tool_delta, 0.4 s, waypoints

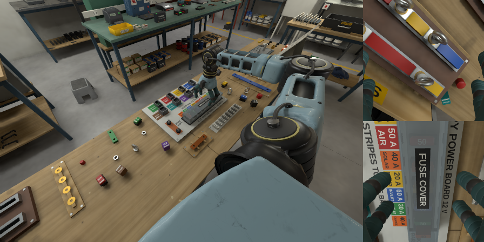R 123 480 545, -1 100 -1, 71 0 -70, 68, tips 19 -42 131, 19 43 131, -19 43 131, -19 -43 131. L -482 364 -155, 0 100 0, 4 0 100, 112, tips 19 66 131, 19 -66 131, -19 -66 131, -19 66 131. Base. Head -45 51. Camera 1448, 0 78 63, 100 0 0

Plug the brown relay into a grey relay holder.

R466500479500500492463t500518499i500478498m500479499r500522499 L500500500r500500500 B500500500
